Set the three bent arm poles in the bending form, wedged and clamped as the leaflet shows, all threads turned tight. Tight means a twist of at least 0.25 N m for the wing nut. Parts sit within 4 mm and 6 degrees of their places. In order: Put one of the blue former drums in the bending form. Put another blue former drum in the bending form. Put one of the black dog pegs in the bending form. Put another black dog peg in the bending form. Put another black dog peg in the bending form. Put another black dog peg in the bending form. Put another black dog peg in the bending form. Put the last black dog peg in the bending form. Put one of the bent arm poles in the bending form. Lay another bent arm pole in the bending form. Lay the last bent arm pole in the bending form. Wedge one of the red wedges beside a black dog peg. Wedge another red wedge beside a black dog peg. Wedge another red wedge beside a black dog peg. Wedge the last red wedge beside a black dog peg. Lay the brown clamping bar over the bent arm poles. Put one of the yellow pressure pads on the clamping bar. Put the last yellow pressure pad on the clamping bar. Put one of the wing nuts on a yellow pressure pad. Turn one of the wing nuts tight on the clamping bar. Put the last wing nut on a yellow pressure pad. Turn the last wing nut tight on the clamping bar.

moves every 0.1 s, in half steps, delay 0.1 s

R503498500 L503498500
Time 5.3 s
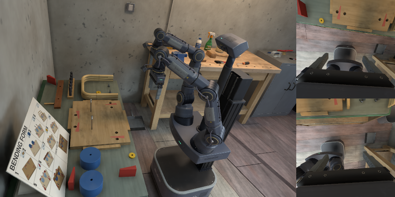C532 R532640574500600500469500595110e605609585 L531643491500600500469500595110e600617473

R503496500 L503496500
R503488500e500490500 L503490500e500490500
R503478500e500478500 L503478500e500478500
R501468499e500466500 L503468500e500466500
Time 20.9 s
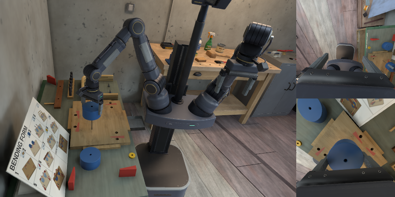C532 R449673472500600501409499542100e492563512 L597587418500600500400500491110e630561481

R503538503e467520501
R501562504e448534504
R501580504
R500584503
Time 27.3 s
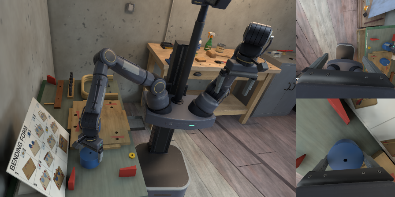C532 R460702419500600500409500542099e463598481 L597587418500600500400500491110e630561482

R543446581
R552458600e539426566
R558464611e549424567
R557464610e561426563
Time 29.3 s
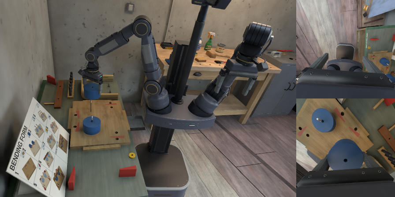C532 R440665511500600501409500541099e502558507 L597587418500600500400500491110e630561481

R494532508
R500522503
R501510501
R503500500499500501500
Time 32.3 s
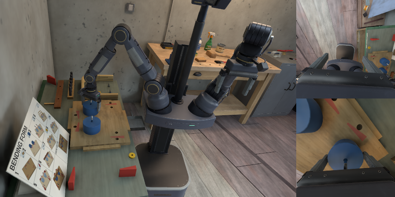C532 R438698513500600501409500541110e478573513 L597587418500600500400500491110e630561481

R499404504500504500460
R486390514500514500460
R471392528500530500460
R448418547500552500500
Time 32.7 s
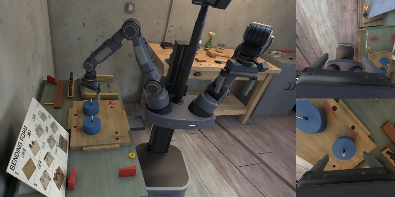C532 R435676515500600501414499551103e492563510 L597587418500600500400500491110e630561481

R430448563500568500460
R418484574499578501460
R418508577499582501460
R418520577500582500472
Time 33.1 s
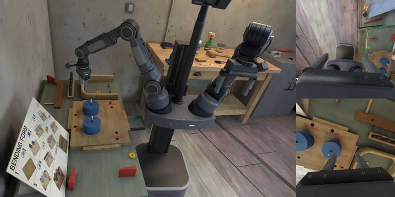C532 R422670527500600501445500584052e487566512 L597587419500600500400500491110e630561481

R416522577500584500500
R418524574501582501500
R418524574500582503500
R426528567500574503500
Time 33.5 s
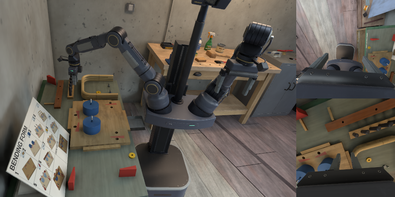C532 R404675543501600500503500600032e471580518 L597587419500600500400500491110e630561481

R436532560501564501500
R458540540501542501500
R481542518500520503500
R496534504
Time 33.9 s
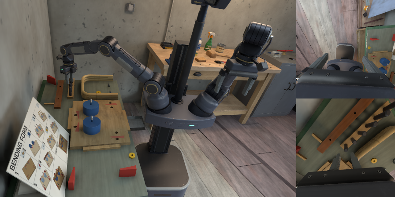C532 R392684553500600500542500591032e460597524 L597587419500600500400500491110e630561481

R500522500
hold
hold
hold
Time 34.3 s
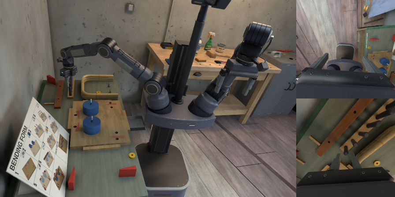C532 R392687553500600500542500591032e459599524 L597587419500600500400500491110e630561481

hold
hold
R501500501
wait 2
R501498499
hold
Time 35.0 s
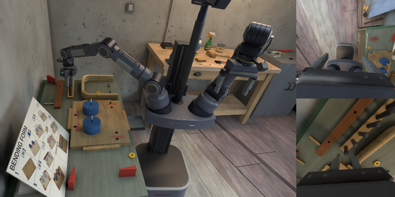C532 R392687553500600500542500591032e459599524 L597587419500600500400500491110e630561481

hold
R503510503
R504524504499500499500
R504540504
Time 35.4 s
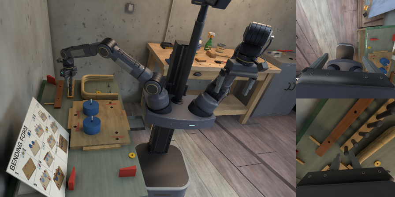C532 R392689553500600500542500591032e459599524 L597587419500600500400500491110e630561481

R501544501
R503542500
R503528500500500500468
R501514501
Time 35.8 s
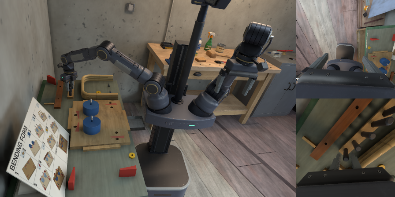C532 R392698553501600500542500591032e456604525 L597587419500600500400500491110e630561481

R501506501
R501500501
hold
hold
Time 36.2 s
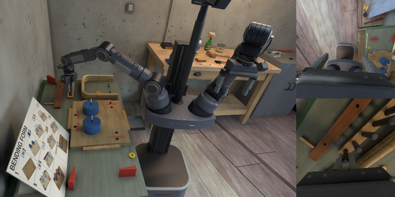C532 R392699553501600500542500591017e456605525 L597587419500600500400500491110e630561481

R501482501
R503464500
R510438499
R521424493
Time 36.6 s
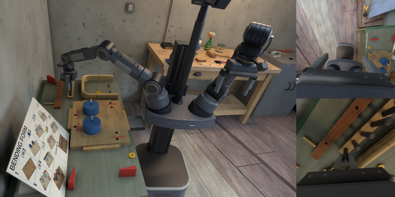C532 R393694553501600500542500591017e457603525 L597587419500600500400500491110e630561481

R551434484
R581460471
R604478463
R614490462
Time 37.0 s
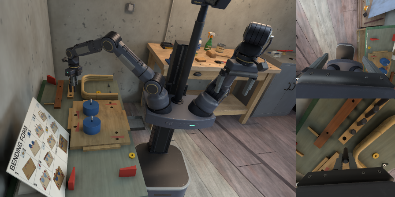C532 R404683549500600500542500591017e465588520 L597587419500600500400500491110e630561481

R623496466e568426478
R623496475
R623496486
R626496495
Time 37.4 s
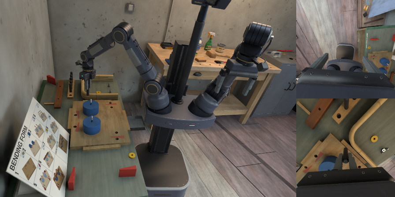C532 R429682542500600500542500591017e479572515 L597587419500600500400500491110e630561481

R626496506
R624496510
R610502513e538478482
R589512511
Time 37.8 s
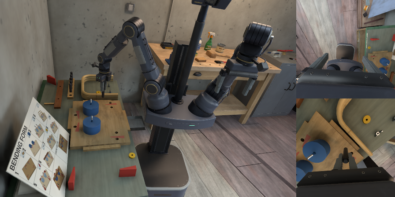C532 R455681543500600500542500591017e492563511 L597587419500600500400500491110e630561481

R558528508
R528536506
R510534502
R504522501
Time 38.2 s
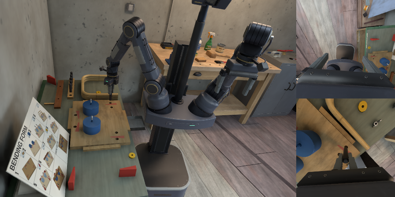C532 R465687544501600500542500591017e492563511 L597587419500600500400500491110e630561481

R501510501
hold
hold
hold
R503506503
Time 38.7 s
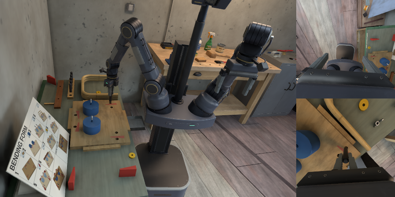C532 R465690544501600500542500591017e490564512 L597587419500600500400500491110e630561481

R501516504
R503522503
R501526501e475518502
R501526501e472518502
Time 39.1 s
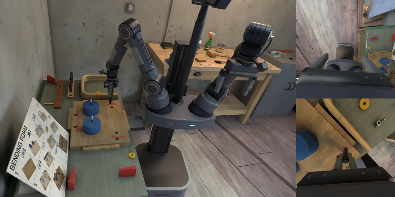C532 R465693544501600500542500591017e487566513 L597587419500600500400500491110e630561481

R501524501e477516505
R501514501
R501504501
hold
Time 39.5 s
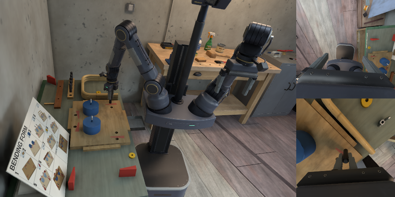C532 R465698544501600500542500591017e483569514 L597587419500600500400500491110e630561481

hold
hold
R501500501500500500513
hold
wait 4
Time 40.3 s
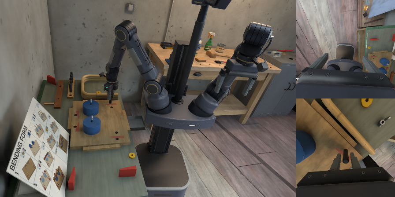C532 R465698544501600500542500591030e482569514 L597587419500600500400500491110e630561481

hold
hold
R501484501
R501468501
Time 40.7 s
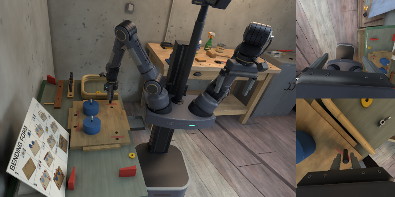C532 R465698544501600500542500591030e482569514 L597587419500600500400500491110e630561481

R503446500
R503434500
R501442501
R501460501
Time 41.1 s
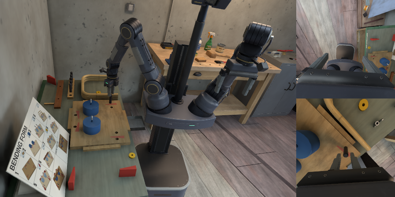C532 R465688544501600500542500591030e491564510 L597587419500600500400500491110e630561481

R500480503
hold
hold
hold
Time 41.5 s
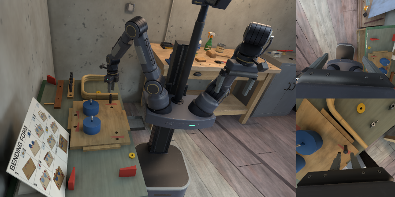C532 R465682544501600500542500591030e495561509 L597587419500600500400500491110e630561481

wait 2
B497499500
B490497500
R501498501499500501500 B478494500
B467491500
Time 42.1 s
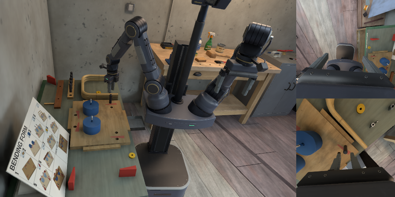C532 R465682545501600500542500591030e494561510 L597587419500600500400500491110e630561483

B456488500
B448486500
B442484500
R501500501 B437482500
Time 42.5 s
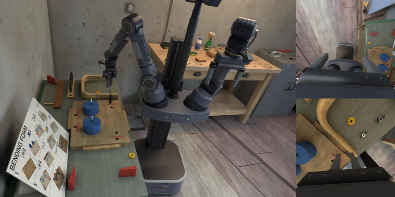C532 R458682562500600499542500591030e488561527 L590587437500600500400500491110e624561500

B436482500
B434482500
B438483499
B441484499
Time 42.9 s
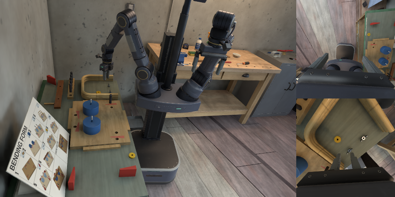C532 R448683589500600499542501591030e479561553 L580587463500600500400500491110e614561525

B449486500
B457488500
B466491500
B478494500
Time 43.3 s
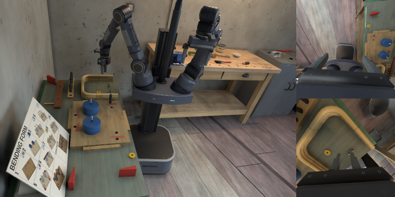C532 R440683610500600499542501591030e470561575 L572587485500600500400500491110e605561547

B490497500
hold
hold
hold
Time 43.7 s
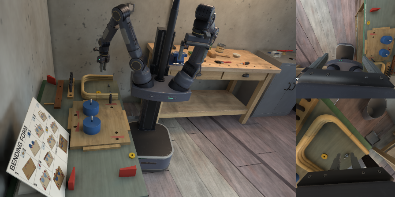C532 R438683616500600499542501591030e468561580 L570587490500600500400500491110e603561553

hold
R483498500
R460496497500500500503
R424494491
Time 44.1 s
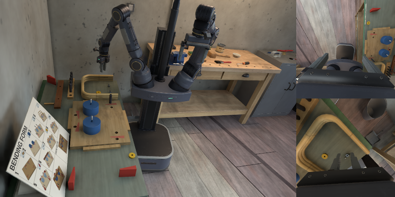C532 R437682616500600499542501591030e468562580 L570587490500600500400500491110e603561552

R393492487
R371492486
R369492486
R366490486
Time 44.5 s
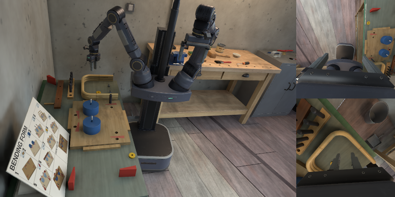C532 R416681613501600499542500591033e459567580 L570587490500600500400500491110e603561553

R367490484
R373492484500498503500
R387498487
R424518493
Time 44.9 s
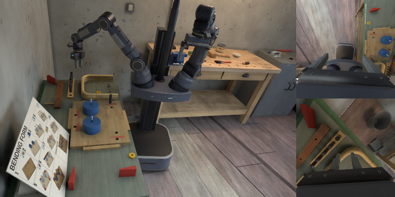C532 R388680610501600500542500591033e446578580 L570587490500600500400500491110e603561553

R460536497
R486536500
R497526500
R501512501
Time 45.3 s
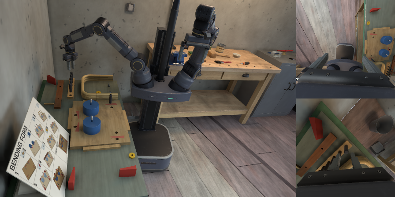C532 R377686608500600500542500591033e438587581 L570587490500600500400500491110e603561553

hold
hold
hold
hold
R503510503
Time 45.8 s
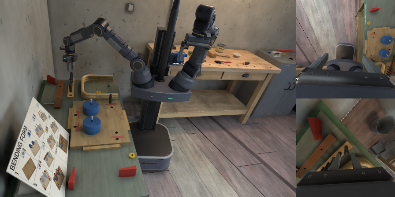C532 R377687608500600500542500591033e438587581 L570587490500600500400500491110e603561553

R503522506501500499500
R504538507
R503546506
R503542503
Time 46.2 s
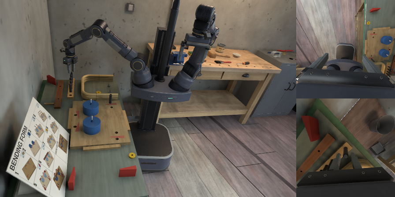C532 R377695609501600500542500591033e435591581 L570587490500600500400500491110e603561553

R501528501500500500467
R501514501
hold
hold
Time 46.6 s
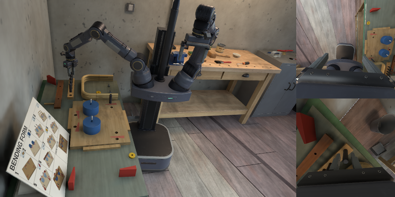C532 R377699609501600500542499591033e433593581 L570587490500600500400500491110e603561553

hold
hold
hold
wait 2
R501482501
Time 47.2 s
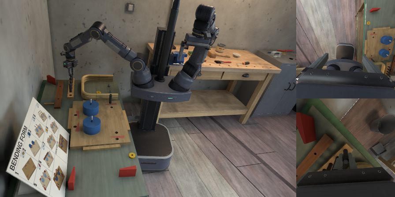C532 R377699609501600500542499591017e434593581 L570587490500600500400500491110e603561553

R501462501
R504428499e527460502
R510402490500498500500
R524390471500496500500
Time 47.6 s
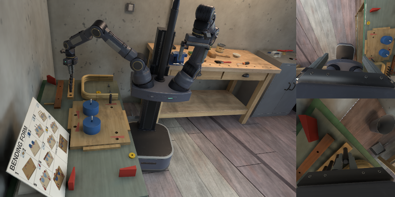C532 R377692609501600500541499591017e436589581 L570587490500600500400500491110e603561553

R540404447500492500500 L504500501
R559428423500488500500
R572462410500484500500
R576482401499482499500
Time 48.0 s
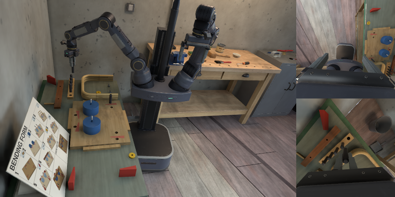C532 R385672599500600501537499593017e449574577 L570587490500600500400500491110e603561553

R576494401499482499500
R576498401499484499500
R579500398500484500500
R581498399500484500500
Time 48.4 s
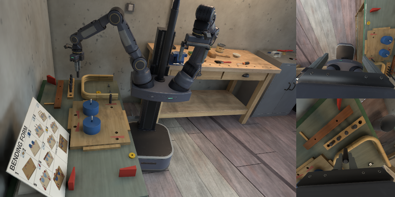C532 R401670577500600500524500597017e463564574 L570587490500600500400500491110e603561553

R582498398499482499500
R578498402499482499500
R578498399499482499500
R578498399500484500500
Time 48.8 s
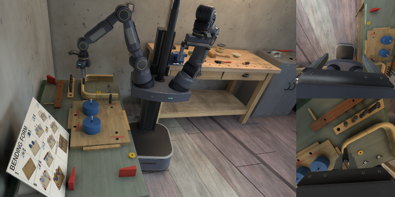C532 R417670556500600500512500599017e472560575 L570587490500600500400500491110e603561553

R576498401500484500500
R579498401499482499500
R578498402499482499500
R578498402500484500500
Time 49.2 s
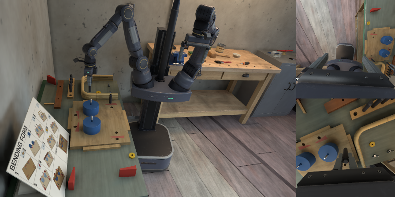C532 R433670534500600501499499600017e474559575 L570587490500600500400500491110e603561553

R578498399500484500500
R579498398499482499500
R579498398499482499500
R578498399497484500500e478524443
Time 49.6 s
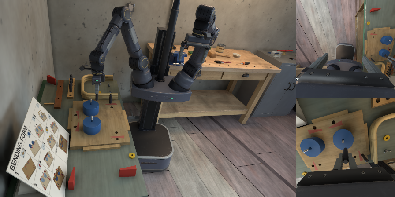C532 R449670512500600501487499599017e470561568 L570587490500600500400500491110e603561553

R579498398499484501500
R576498401499484501500
R579498401499482499500
R578498402499482499500
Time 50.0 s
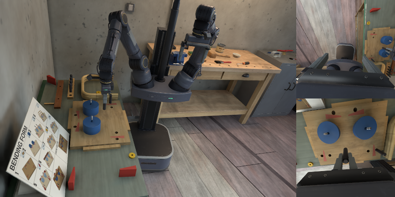C532 R465670490500600501475499597017e467567554 L570587490500600500400500491110e603561553

R578500399500482500500
R575508402499484501500
R569522410497486500500
R556548431499488499500e515556424
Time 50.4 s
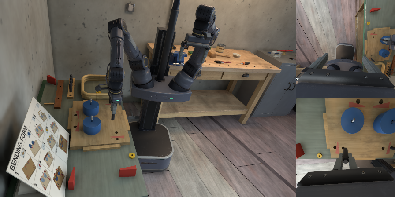C532 R482672467500600501462499593017e471577532 L570587490500600500400500491110e603561553

R539570454500492500500e509556435
R519574476
R507558493497498500500
R501540501
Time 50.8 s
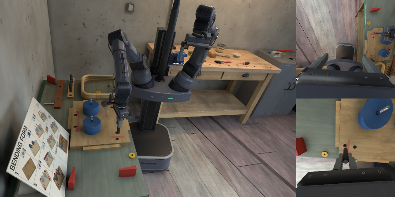C532 R489684458500600501458499591017e472585523 L570587490500600500400500491110e603561553

R500524503
hold
hold
hold
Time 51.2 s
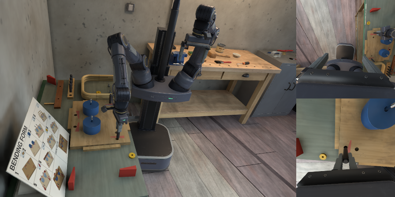C532 R489690458500600500457500590017e472588521 L570587490500600500400500491110e603561553

hold
R501498501
hold
R500502503
R496508501
R496518501
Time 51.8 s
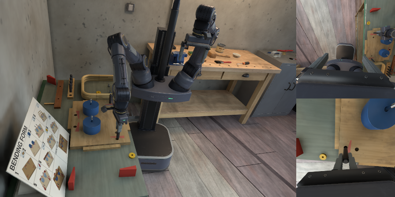C532 R489690458500600500457500590017e472588521 L570587490500600500400500491110e603561553

R499522501
R501526501
R501524501
R501520501
